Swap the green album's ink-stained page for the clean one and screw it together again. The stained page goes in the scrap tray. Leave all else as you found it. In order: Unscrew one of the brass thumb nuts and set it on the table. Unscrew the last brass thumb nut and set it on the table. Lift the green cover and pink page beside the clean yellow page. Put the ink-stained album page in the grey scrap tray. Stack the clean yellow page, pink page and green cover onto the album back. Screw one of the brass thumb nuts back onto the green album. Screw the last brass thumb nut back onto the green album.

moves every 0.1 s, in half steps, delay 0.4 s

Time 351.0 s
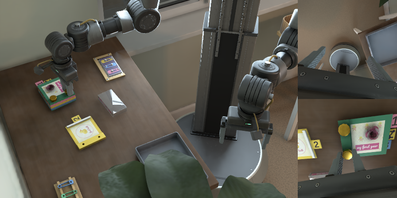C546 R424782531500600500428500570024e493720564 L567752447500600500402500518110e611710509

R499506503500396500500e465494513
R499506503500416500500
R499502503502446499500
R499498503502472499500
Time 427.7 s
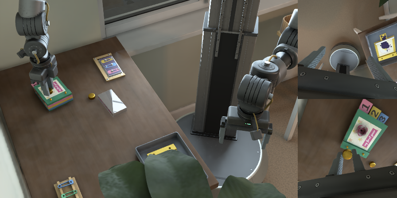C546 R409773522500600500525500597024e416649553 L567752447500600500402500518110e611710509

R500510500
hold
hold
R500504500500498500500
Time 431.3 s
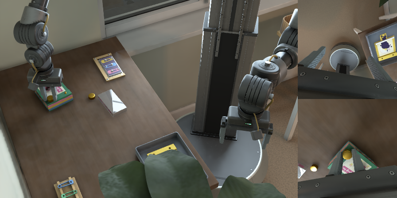C546 R409782522500600500400500504024e423670564 L567752447500600500402500518110e611710509

R501508502500610500500
R501508502499590498500
R501508502499554498500
hold
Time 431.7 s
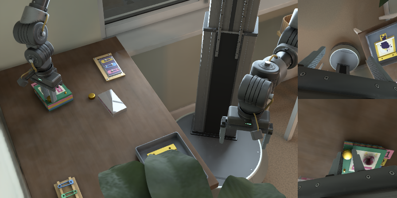C546 R409782522500600500422500562024e424671565 L567752447500600500402500518110e611710509

hold
hold
R501504502
R501500502500500500510
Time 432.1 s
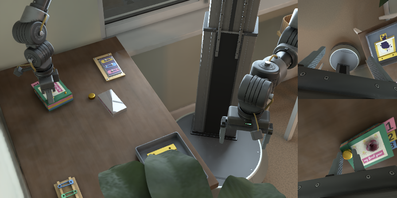C546 R409782522500600500471500596024e425674567 L567752447500600500402500518110e611710510

R501500502500500500508
hold
hold
R500498500500496500500
R499498498500472500500
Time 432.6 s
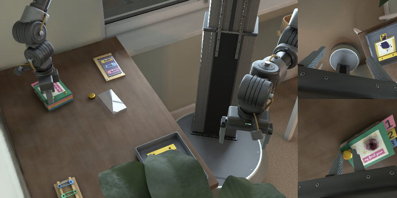C546 R409782522500600500473500596024e425674567 L567752447500600500402500518110e611710510

R499498498500442500500
R500498500500410500500
R503498501500388500500
R502498499500376500500
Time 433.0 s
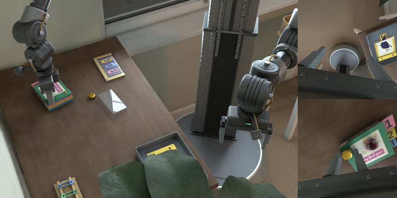C546 R409782522500600500472500596032e425674568 L567752447500600500402500518110e611710509

R502498499500372500500
R500500500500372500500
R500500500500372500500
R500500500500374500500e490480485
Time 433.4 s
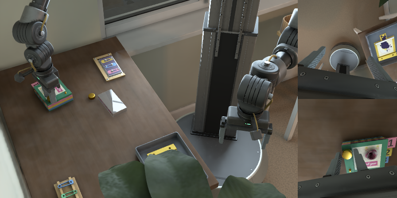C546 R409782522500600500427500569032e424672566 L567752447500600500402500518110e611710509

R500500500500374500500
R500500500500372500500
R503500501500374500500
R501498502500372500500
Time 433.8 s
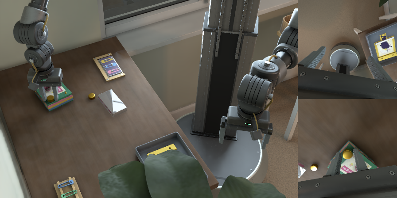C546 R409782522500600500401500489032e423669564 L567752447500600500402500518110e611710510

R500498500500374500500
R500500500500374500500
R500500500498374501500
R500500500498372501500
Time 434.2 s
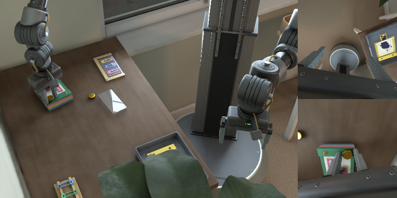C546 R409782522500600500443500418032e421666561 L567752447500600500402500518110e611710509

R500498500500372500500
R502500499500374500500
R500500500500372500500e498486482
R501500502500372500500
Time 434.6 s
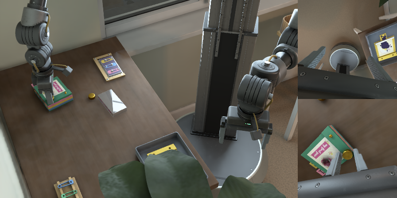C546 R409782522500600500525500403032e420664559 L567752447500600500402500518110e612710509

R500498500500372500500
R501500502500374500500
R500500500500376500500
R500500500500392500500
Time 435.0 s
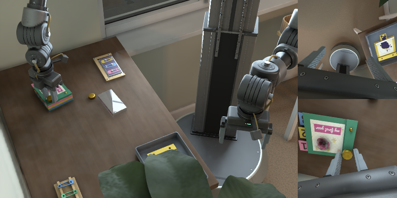C546 R409782522500600500590500455032e420661557 L567752447500600500402500518110e611710509

R502500499500414500483
R500500500500450500500
hold
hold
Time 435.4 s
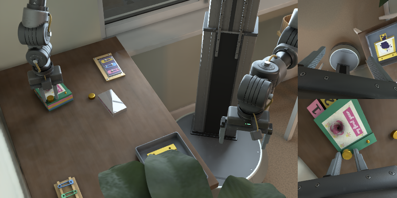C546 R409782522500600500592500538032e420659554 L567752447500600500402500518110e611710510

R500500500500504500500
R500502500500528500500
R501506502500560500500
R501506502500594500500
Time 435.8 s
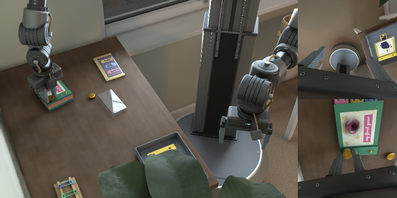C546 R409782522500600500570500571025e420658552 L567752447500600500402500518110e611710510

R501506502500616500500
R501506502500626500500
R501506502500630500500
R501506502500632500500e503512508
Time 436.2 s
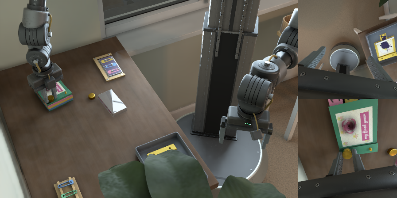C546 R409782522500600500582500558024e420659553 L567752447500600500402500518110e611710509

R501506502500630500500
R503506501500632500500
R503506501500630500500
R503506501500632500500
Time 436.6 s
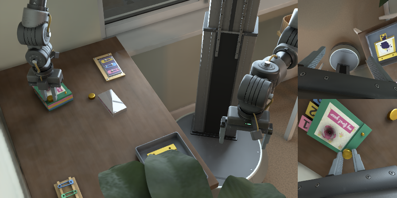C546 R409782522500600500598500481024e420661556 L567752447500600500402500518110e611710510

R503506501500630500500
R503506501500632500500
R503506501500630500500
R503506501500630500500
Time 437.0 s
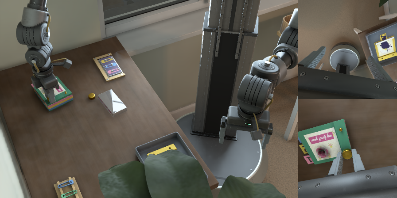C546 R409782522500600500548500413024e420663558 L567752447500600500402500518110e611710509

R502506499500630500500
R502506499500630500500
R502506499500632500500e508518509
R502506499500632500500
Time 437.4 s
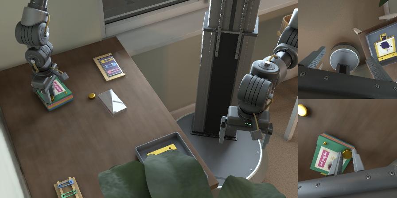C546 R409782522500600500465500407024e421666561 L567752447500600500402500518110e611710509

R502506499500632500500
R502506499500630500500
R502506499498632501500
R502506499498630501500e509518511
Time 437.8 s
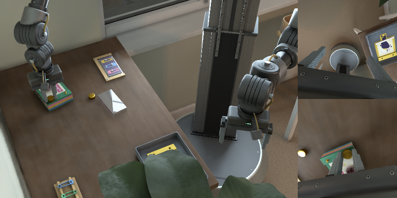C546 R409782522500600500406500467024e423669563 L567752447500600500402500518110e611710509

R500506500500632500500
R500508500500632500500
R500506500500628500500
R500506500500612500500
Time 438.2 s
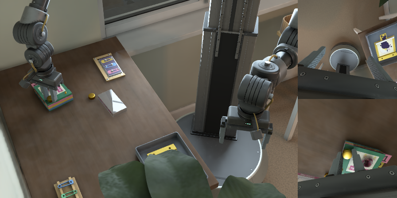C546 R409782522500600500414500551024e424672566 L567752447500600500402500518110e611710509

R500508500500588500500
R500506500500552500500
R500506500500522500500
hold
